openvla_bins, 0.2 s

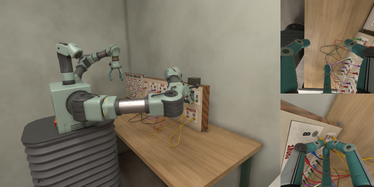R 314 52 968, 58 65 49, -63 74 -23, 6, tips 0 -18 147, 8 1 142, -8 1 142. L -190 -128 1324, 8 95 30, 28 -31 91, 94, tips 0 55 146, 48 -28 147, -48 -27 147. Base. Camera 1330, -6 -97 -24

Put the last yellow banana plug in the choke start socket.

132 128 130 128 130 128 0 128 128 128 128 128 128 128 128 128 128 128 128 128 128 128 169 128 128 128 128 128 128 128 128 128 128 128 128
